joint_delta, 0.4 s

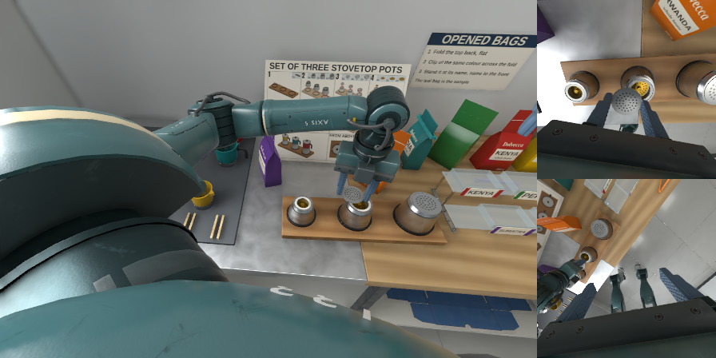R joints 121 17 -99 77 -62 97 -121, 478 -55 376, 0 0 -100, 0 -100 0, 110. L joints 64 37 -65 99 -110 101 82, 469 166 123, 1 0 -100, 44 -90 1, 49. Torso joints 391. Base. Head 45 47. Camera 86 56 538, 48 48 -73, 71 -71 0

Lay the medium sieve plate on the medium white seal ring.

L504453485433478481478495 B500500500
